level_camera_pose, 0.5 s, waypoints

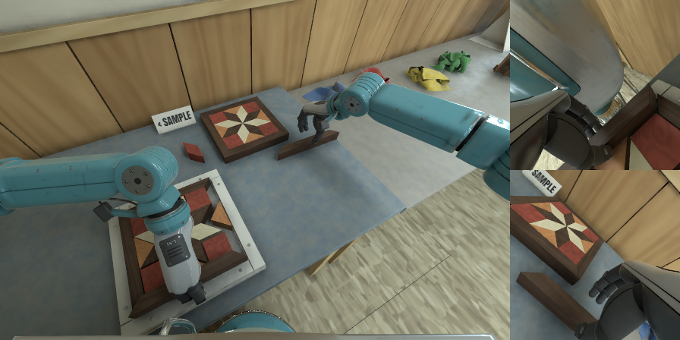R 164 462 489, -1 100 0, -42 -1 91, 42, tips 15 18 124, 21 76 125, 4 76 125. L -119 445 85, 0 100 0, -43 0 90, 19, tips 16 -29 124, 21 -62 125, 4 -62 125. Base. Camera 517, 0 80 61, 100 0 0
R541615372499600500458499591042t500500500i500500500m500500500 L470611271500600500457500590019t500500500i500500500m500500500 B500500500

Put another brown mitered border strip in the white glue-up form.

R541615372499600500458499591043 L469611273500600500457500590004t501485496i500510497m500506498
